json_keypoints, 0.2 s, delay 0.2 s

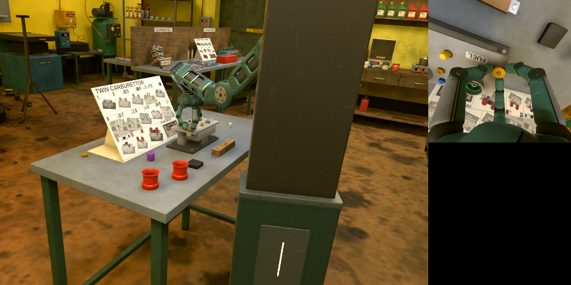R 459 335 110, 0 0 -100, -85 53 0, 26, tips 0 -23 152, 18 10 152, -17 10 152. Base. Camera -865 132 545, 94 7 -35, 10 -99 7
{"arm": {"points": [459.0, 334.8, 229.7, 478.4, 323.1, 109.7, 439.7, 347.3, 109.8], "thumb": [0.0, -22.7, 151.7], "index": [18.0, 10.4, 152.1], "middle": [-17.2, 9.9, 152.0]}, "base": [0.0, 0.0, 0.000]}

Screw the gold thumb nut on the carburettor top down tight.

{"arm": {"points": [459.2, 334.3, 228.8, 480.9, 339.0, 108.7, 436.5, 329.6, 108.9], "thumb": [0.0, -22.1, 151.5], "index": [18.2, 10.4, 152.1], "middle": [-17.1, 10.3, 152.0]}, "base": [0.1, 0.0, -0.001]}
